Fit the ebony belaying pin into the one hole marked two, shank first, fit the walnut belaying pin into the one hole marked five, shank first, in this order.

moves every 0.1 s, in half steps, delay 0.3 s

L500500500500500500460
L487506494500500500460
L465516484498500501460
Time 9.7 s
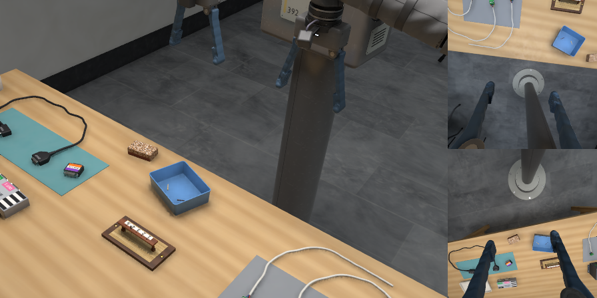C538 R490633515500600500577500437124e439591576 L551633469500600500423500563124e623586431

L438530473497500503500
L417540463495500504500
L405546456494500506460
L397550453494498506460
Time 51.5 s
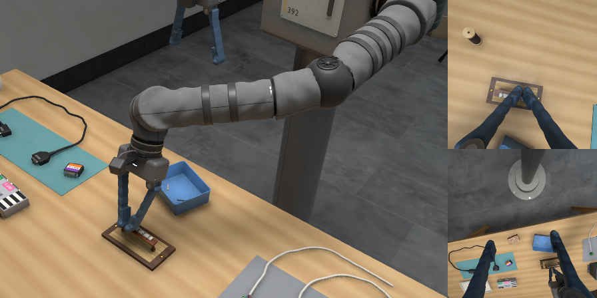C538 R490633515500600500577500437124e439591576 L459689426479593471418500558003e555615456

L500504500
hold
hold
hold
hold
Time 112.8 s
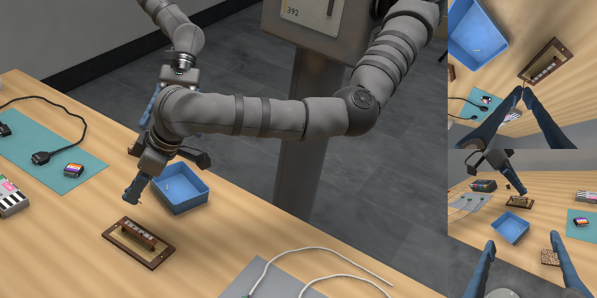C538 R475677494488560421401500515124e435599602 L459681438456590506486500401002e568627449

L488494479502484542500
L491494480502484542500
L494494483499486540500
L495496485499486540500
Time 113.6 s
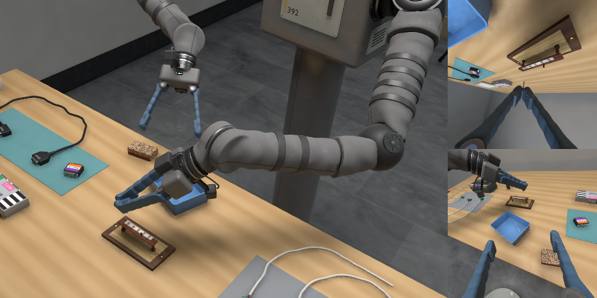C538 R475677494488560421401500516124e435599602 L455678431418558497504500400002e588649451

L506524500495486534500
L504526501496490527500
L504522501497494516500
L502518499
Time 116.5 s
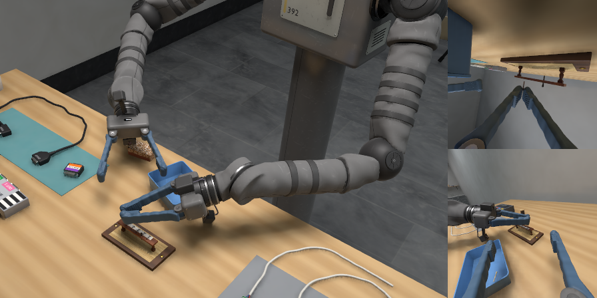C538 R457683457521523405402500478124e449647602 L456684429405527483517500401002e597668466

hold
hold
hold
hold
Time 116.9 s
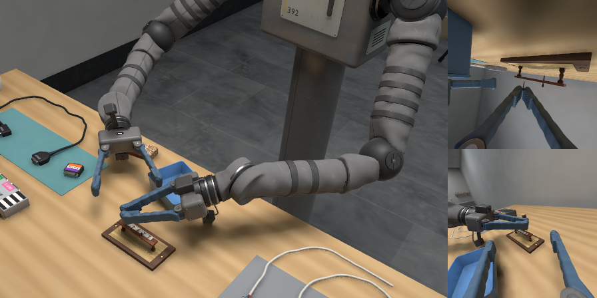C538 R456685451526516405404500473124e458658592 L456684429405527483517500401002e597668466

hold
L500502500498500501500
L498504501497500503500
hold
hold
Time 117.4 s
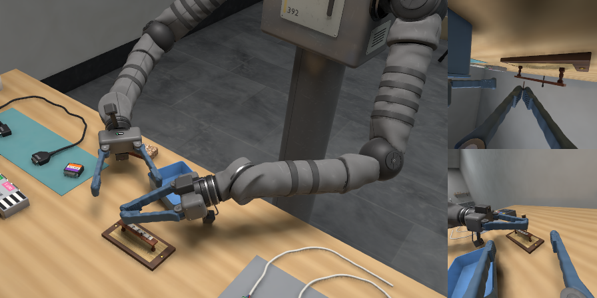C538 R456685450526516405403500474124e458659592 L456684429405527483517500401002e597668466

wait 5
L500500500502500499500
L500500500504500499500
hold
hold
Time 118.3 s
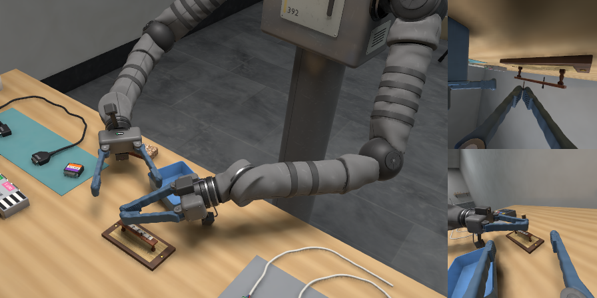C538 R456685450526516405403500474124e458659592 L456685430405526483517499401002e597668466

hold
hold
hold
hold
hold
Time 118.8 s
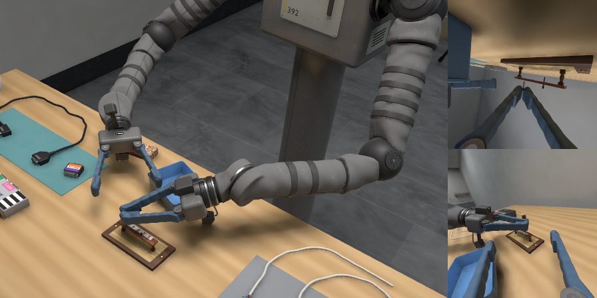C538 R456685450526516405403500474124e458659592 L456685430405526484517500401002e597668466

hold
L500502500
hold
L500504500
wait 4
L500502500
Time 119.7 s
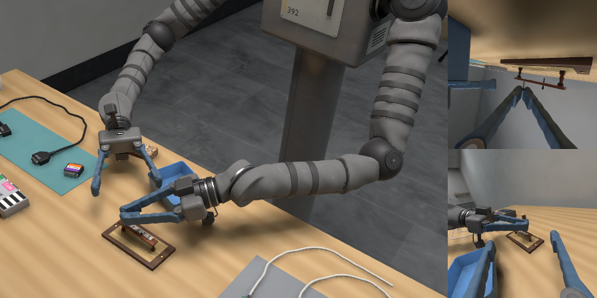C538 R456685450526516405403500474124e458659592 L456685429405526484517500401002e597668466

hold
L500504500
hold
L500504500
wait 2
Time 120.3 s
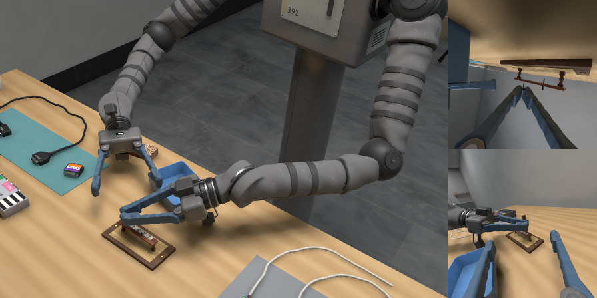C538 R456685450526516405403500474124e458659592 L456686429405526484517500401002e597668466

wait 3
L500502500
L500504500
L500506500
L500506500
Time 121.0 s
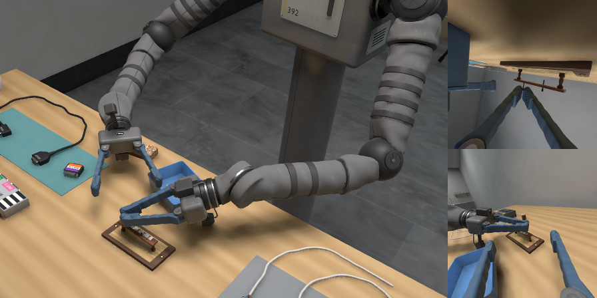C538 R456685450526516405403500474124e458659592 L456686429405526484517500401002e597668466

L500506500
L500506500
hold
L500504500
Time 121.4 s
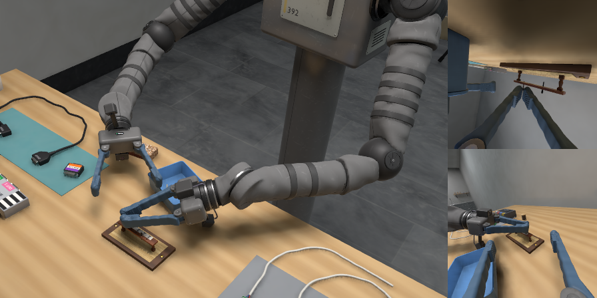C538 R456685450526516405403500474124e458659592 L456687429405526484517500401002e597668466

hold
hold
L500502500
hold
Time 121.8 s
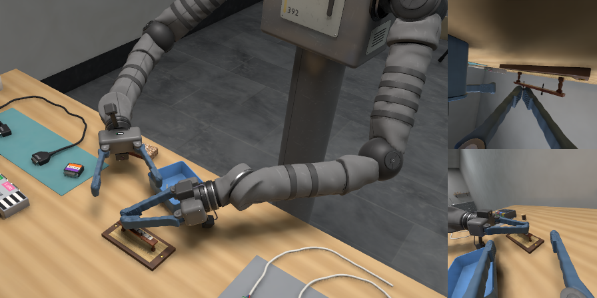C538 R456685450526516405403500474124e458659592 L456688429405526484517500401002e597668466

hold
hold
hold
hold
L500502500
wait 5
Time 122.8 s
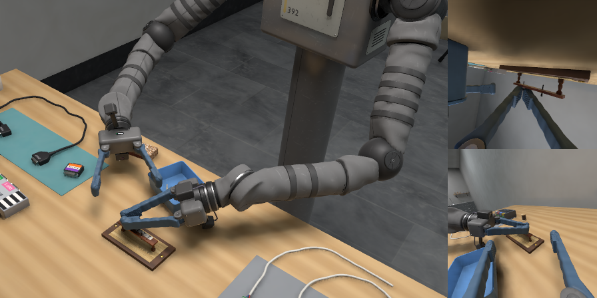C538 R456685450526516405403500474124e458659592 L456688429405526484517500401002e597668466

L500502500500500500510
L500502500500500500507
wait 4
R500500500
hold
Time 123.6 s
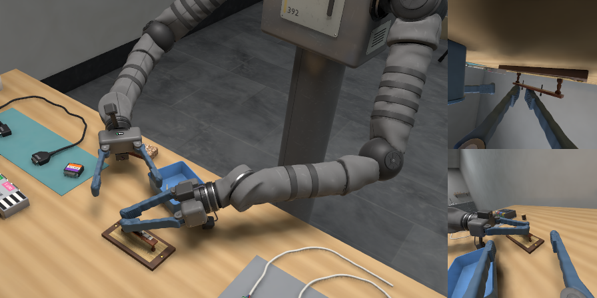C538 R456685450526516405403500474124e458659592 L456688429405526483517500402012e597668466

hold
R498494507 L499496503
R495488516 L499490503
R493482528 L499478503
R491478535 L500470500
R490474537 L504464501
R490474537 L513462502500500500540
R492476532 L530462507500500500540
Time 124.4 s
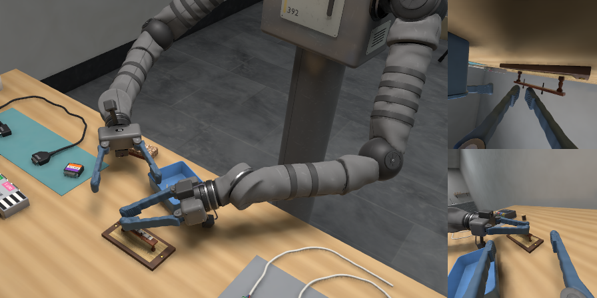C538 R455683453526516405403500474124e457657595 L456687430405526484517500401013e597668466

R494480525 L546466510500500500540
L556468510500500500540
R498494507 L558468510500500500526
L551472508
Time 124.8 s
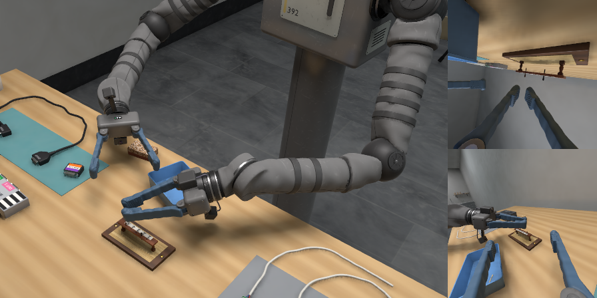C538 R454679459526516405403500474124e454655602 L458680430405526484517500401014e600669466

L541478507
L525486504
hold
hold
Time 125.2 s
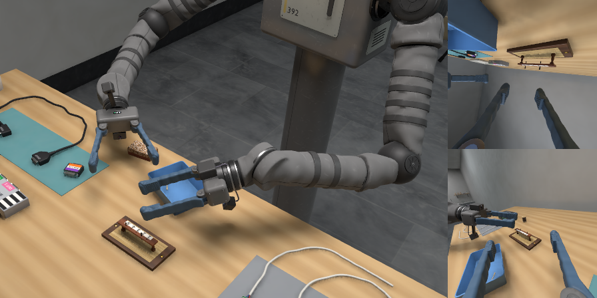C538 R453677461526516405403500474124e454654604 L468675432405527483517500402060e609670466

hold
hold
hold
hold
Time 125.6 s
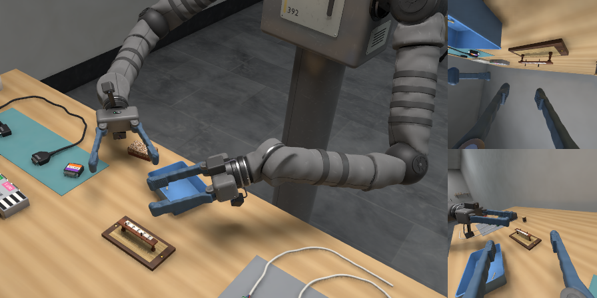C538 R453677461526516405403500474124e454654604 L471673432405527483517500402060e612671466

hold
hold
hold
hold
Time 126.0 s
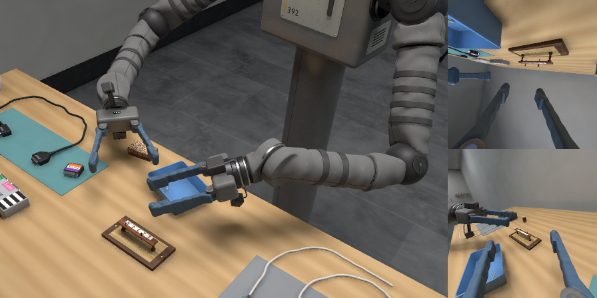C538 R453677461526516405403500474124e454654604 L471673432405527483517500402060e612671466

hold
hold
hold
hold
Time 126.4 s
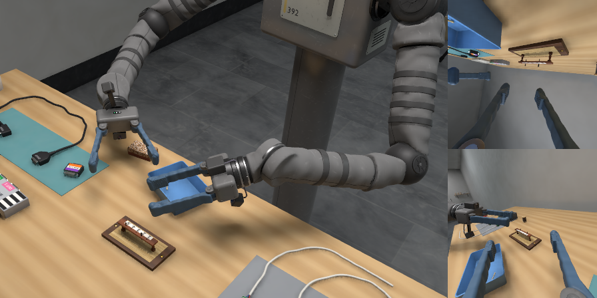C538 R453677461526516405403500474124e454654604 L471673432405527483517500402060e612671466

done
